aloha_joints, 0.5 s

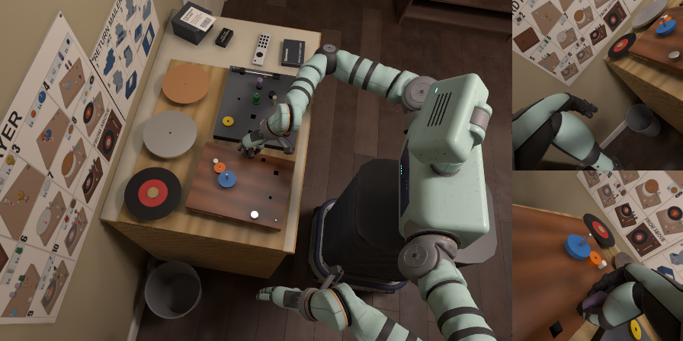R joints 83 47 -55 108 81 -99 90, 569 -60 89, 0 0 -100, 97 26 0, 13, tips 12 27 104, 20 52 105, 6 52 105. L joints 52 132 -33 133 112 -50 55, 430 359 192, 0 0 -100, -100 0 0, 81, tips 13 10 103, 18 -89 104, 3 -90 105. Torso joints 149. Base. Camera 521 422 1095, 2 -39 -92, -99 -16 4
[0.901, 2.311, -0.583, 2.320, 1.959, -0.865, 0.952, 1.00, 0.013, 0.010, 0.103, 0.018, -0.089, 0.104, 0.003, -0.090, 0.105, 1.446, 0.818, -0.967, 1.881, 1.419, -1.724, 1.566, 0.16, 0.012, 0.027, 0.104, 0.020, 0.052, 0.105, 0.006, 0.052, 0.105, 0.149, 0.000, 0.000, 0.000]

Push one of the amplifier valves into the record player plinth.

[0.896, 2.303, -0.576, 2.314, 1.959, -0.871, 0.954, 1.00, 0.013, 0.010, 0.103, 0.018, -0.089, 0.104, 0.003, -0.090, 0.105, 1.413, 0.805, -0.979, 1.870, 1.370, -1.695, 1.551, 0.01, 0.014, 0.045, 0.098, 0.018, 0.042, 0.102, 0.005, 0.043, 0.101, 0.148, 0.000, 0.000, 0.000]
